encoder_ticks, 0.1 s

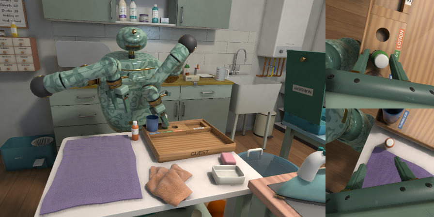R joints 102 39 -70 123 -108 115 -77, 384 -96 175, -18 23 -96, 81 59 -1, 66. L joints 144 3 -132 129 135 -75 29, 350 138 65, 0 44 -90, 100 0 0, 46. Torso joints 210. Base. Camera 1315 -214 495, -89 31 -32, 32 95 4
3209,2489,1254,3446,823,3355,1174,66,3691,2077,544,3515,3581,1197,2378,46,210,0,0,2048

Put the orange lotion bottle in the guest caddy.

3207,2490,1253,3447,822,3354,1174,66,3777,1990,474,3514,3623,1342,2258,46,211,0,0,2048
